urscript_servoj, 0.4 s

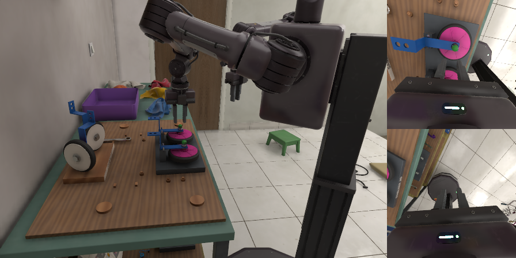R joints 131 68 -124 137 -83 13 -8, 335 -262 184, 0 0 -100, -29 -96 0, 26. L joints 109 12 -113 96 -69 17 -55, 462 13 143, 0 0 -100, -74 -67 0, 26. Torso joints 764. Base. Camera -51 848 531, 43 -81 -40, -88 -48 2
servoj([2.2843, 1.1909, -2.1676, 2.3965, -1.4436, 0.2209, -0.1388]) # right
rq_move(195) # right
servoj([1.9089, 0.2163, -1.9758, 1.6715, -1.2084, 0.2911, -0.9666]) # left
rq_move(196) # left
set_torso([0.764])
set_base([0.000, 0.000, 0.0000])

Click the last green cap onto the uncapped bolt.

servoj([2.2864, 1.1942, -2.1676, 2.3960, -1.4463, 0.2221, -0.1423]) # right
servoj([2.0130, 0.5545, -1.9990, 2.0286, -1.2401, 0.2507, -0.7201]) # left
set_base([0.000, 0.000, 0.0002])
